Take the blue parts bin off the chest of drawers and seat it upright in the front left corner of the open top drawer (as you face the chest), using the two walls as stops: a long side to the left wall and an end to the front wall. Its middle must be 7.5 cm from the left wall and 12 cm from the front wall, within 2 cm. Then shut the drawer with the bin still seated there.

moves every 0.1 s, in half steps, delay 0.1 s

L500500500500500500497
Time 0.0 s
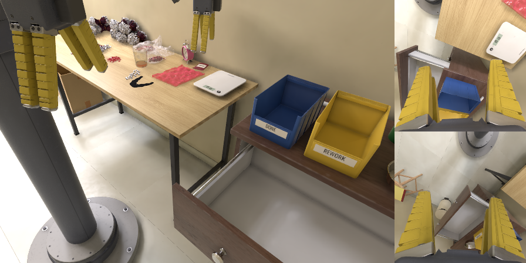C538 R446544342500600500524500597110e409495265 L505561448500600500524500597110e481516530

L511502496500496500500
L526504488500488500490
L548508479500478500500
L567510472500470500491
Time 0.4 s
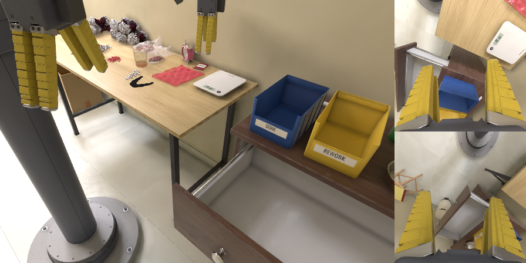C538 R446544342500600500524500597110e409495265 L508561446500600500518500598100e482516528

L578512465500466500500
L583512462500464498492e531512444
L585514462500462498500e529514442
L585512462500462498491e527510439
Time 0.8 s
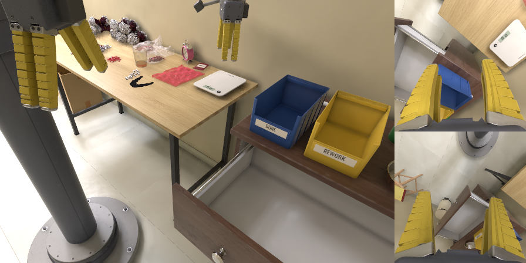C538 R446544342500600500524500597110e409495265 L525564439499600500493500600086e489518518

L585512462500462498500
L585512462498462498497
L587514463498462498500
L586514465500462498500
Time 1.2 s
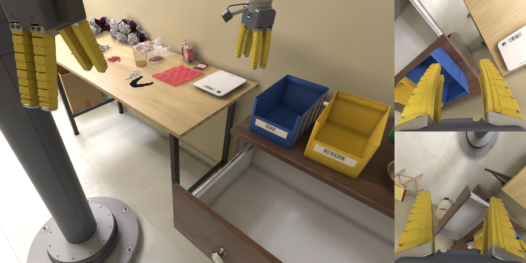C538 R446544342500600500524500597110e409495265 L543567432499600500465500594078e495519504

L585516462501462496500
L587518463501462496500e519508412
L587524463500464498500
L585532460500464498500
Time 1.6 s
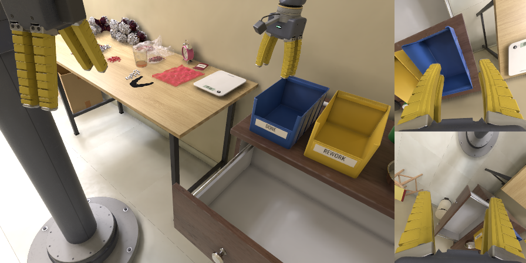C538 R446544342500600500524500597110e409495265 L561570424499600500441499581078e500519487

L572532466501470496500
L554530476501480496500
L532524487501488496500
L513516494
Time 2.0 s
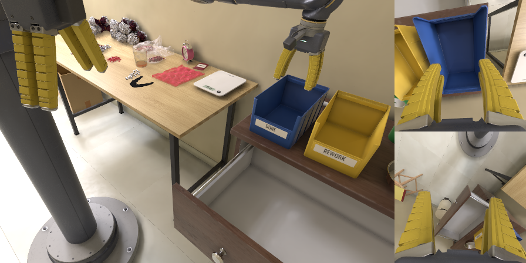C538 R446544342500600500524500597110e409495265 L575577418498600500427499568078e502519465

hold
L502502502
hold
hold
L500504500
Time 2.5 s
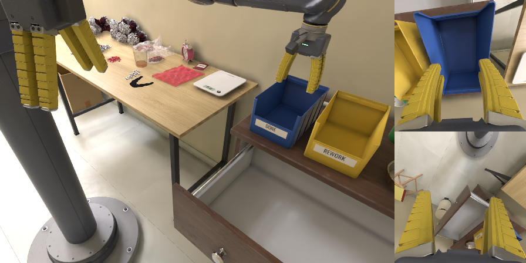C538 R446544342500600500524500597110e409495265 L576578418500600500426500567078e502520463

L500520500
L500540500
L500558500
L502564500500500500532
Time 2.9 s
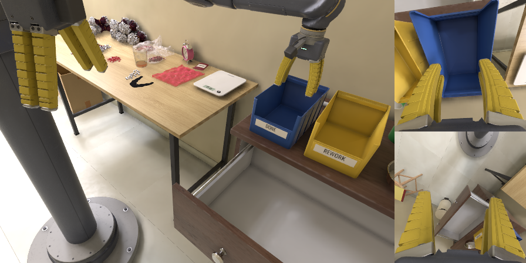C538 R446544342500600500524500597110e409495265 L576582418500600500426500567078e502522462

L502558500
L500546500
L500524500
hold
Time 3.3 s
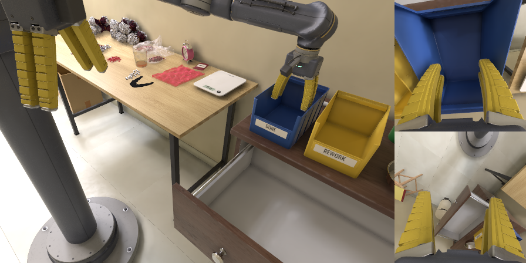C538 R446544342500600500524500597110e409495265 L576594418499600500426499567079e501527458

hold
hold
hold
hold
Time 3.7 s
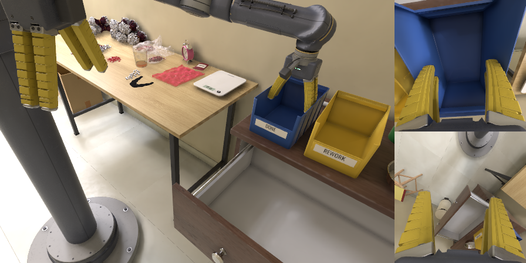C538 R446544342500600500524500597110e409495265 L576595418500600500426500567100e500527458

hold
L500496500
L500482500
L500468500
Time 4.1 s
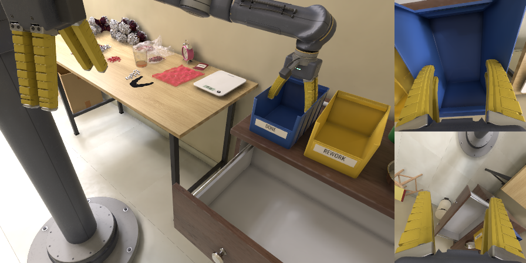C538 R446544342500600500524500597110e409495265 L576595418500600500426499567101e500527459

L502462500
L500468500
L500480500
L500490500
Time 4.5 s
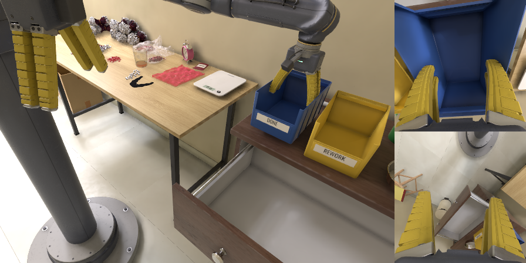C538 R446544342500600500524500597110e409495265 L576589418500600500426499567101e501525461

hold
hold
hold
L488498486
L474498472
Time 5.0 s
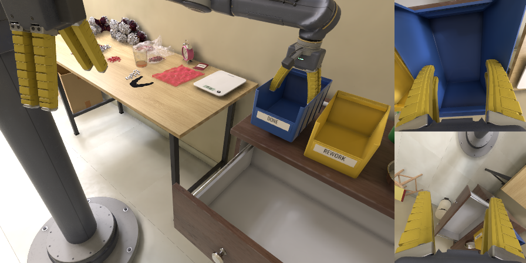C538 R446544342500600500524500597110e409495265 L576588418500600500426500567101e501524461

L455498453
L443498439
L432500427
L429498424
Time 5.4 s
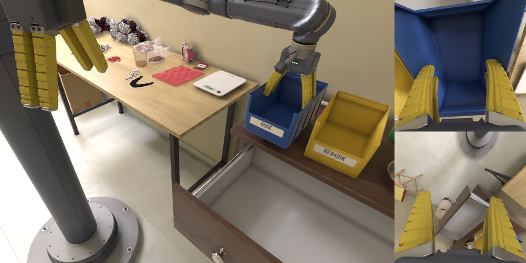C538 R446544342500600500524500597110e409495265 L567588409500600500426500567101e501527463

L427498422
L425498422
L425500420
L427498420
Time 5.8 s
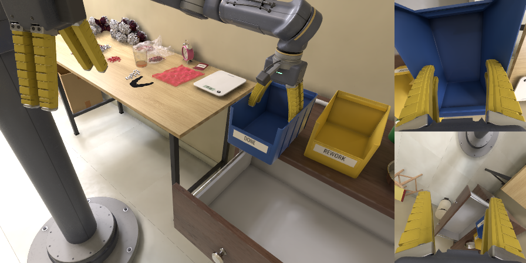C538 R446544342500600500524500597110e409495265 L552588393500600501426500567101e500530461

L436498417
L444498413
L455508408
L467522412498498500500
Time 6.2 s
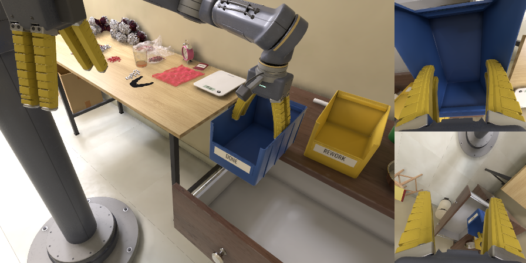C538 R446544342500600500524500597110e409495265 L539588375500600501426500567101e499530451

L480552442
L494580475500500500500
L500596498
L504596503
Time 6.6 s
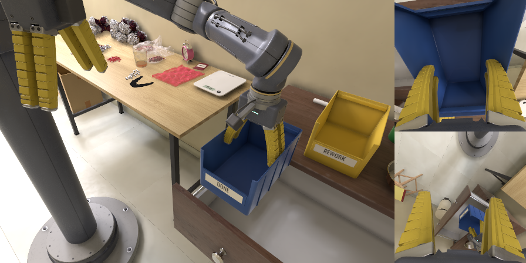C538 R446544342500600500524500597110e409495265 L534599362500600500425500566101e495535438

L503594507
L503590507
L501584504
L499580504
